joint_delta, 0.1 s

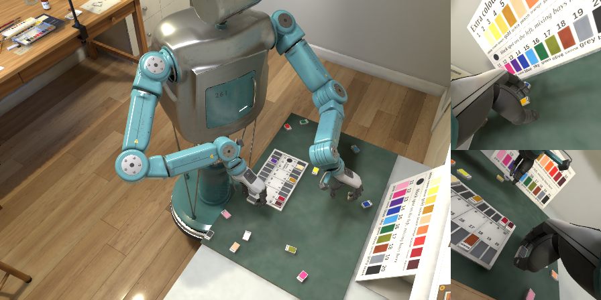R joints 61 41 -83 124 25 -72 63, 429 -94 65, 1 0 -100, 92 38 0, 29, tips 16 24 124, 21 67 125, 4 68 125. L joints 64 14 -64 75 18 -105 101, 586 164 75, -1 0 -100, -56 -83 1, 44, tips 15 -18 124, 21 -76 125, 4 -77 126. Torso joints 295. Base. Camera 964 -546 1102, -56 35 -75, 53 85 1

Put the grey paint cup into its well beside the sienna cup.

R475450479526453452523485t501506499i500496499m500499500 L529473535334489527533499t500500500i500500500m500500500 B500500500
